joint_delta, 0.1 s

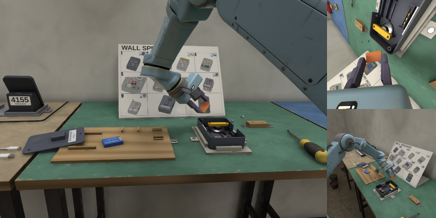R joints -10 52 -7 79 -67 81 -10, 654 -79 880, -9 -73 -68, -31 67 -68, 37. Torso joints 458. Base. Camera 79 264 1091, 89 -34 -31, -35 -94 3

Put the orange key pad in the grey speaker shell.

R496484475529528476711463 B500500500
